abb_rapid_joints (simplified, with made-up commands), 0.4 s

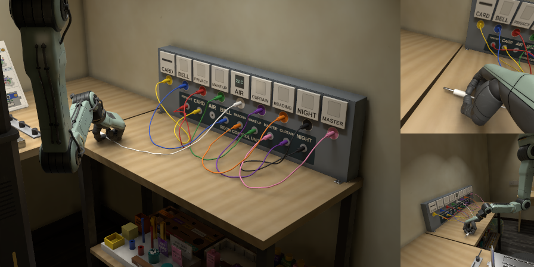R joints -48 -1 102 -17 -62 62, 455 380 799, 1 40 -91, 100 -5 -1, 0, tips 23 45 127, 25 65 130, 8 52 82, -13 49 73. Torso joints 666. Camera -502 -1263 1620, 60 70 -39, 76 -66 0
MoveAbsJ [-48.1,-1.3,102.5,-17.1,-61.7,61.7], v10, fine, tool0;
g_MoveTo 0.0;
Set_thumb [22.5,45.3,127.3];
Set_index [25.4,64.7,129.6];
Set_middle [8.1,52.3,82.0];
Set_ring [-13.3,49.0,73.3];
Set_torso [665.8];

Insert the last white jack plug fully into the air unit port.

MoveAbsJ [-48.0,-0.9,106.4,-16.5,-65.8,60.2], v80, fine, tool0;
g_MoveTo 0.3;
Set_thumb [22.5,48.3,126.3];
Set_index [25.4,61.7,128.6];
Set_middle [8.1,53.4,76.5];
Set_ring [-13.3,50.9,68.2];
